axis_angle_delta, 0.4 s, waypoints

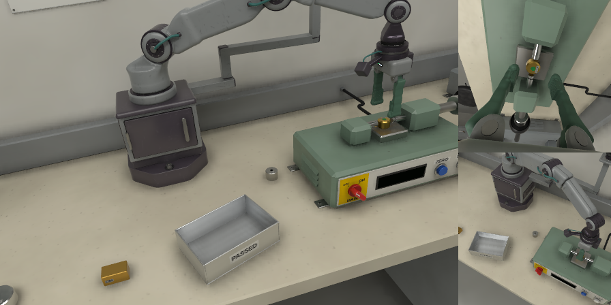R 248 523 1038, -3 5 -100, -100 4 3, 55. Camera 920 -3 1427, -84 17 -52, 26 96 -10

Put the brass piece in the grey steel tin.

position: 0.2 0.0 -3.6
